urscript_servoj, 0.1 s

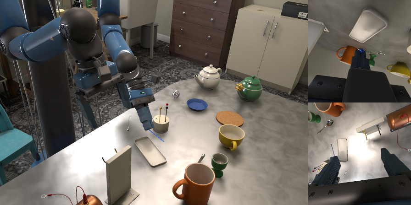R joints -10 16 102 7 -103 -166, 560 -100 232, 24 17 -96, 0 -98 -18, 94. L joints -23 -6 93 -14 -44 -143, 526 67 92, 70 -11 -71, -5 98 -20, 1. Torso joints 801. Camera 1032 -400 614, -61 59 -53, 66 75 6
servoj([-0.1802, 0.2818, 1.7846, 0.1275, -1.7939, -2.8911]) # right
rq_move(0) # right
servoj([-0.4027, -0.1027, 1.6315, -0.2492, -0.7736, -2.4959]) # left
rq_move(252) # left
set_torso([0.801])

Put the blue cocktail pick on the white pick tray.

servoj([-0.4194, -0.0697, 1.4918, -0.3026, -0.6681, -2.6579]) # left
rq_move(255) # left
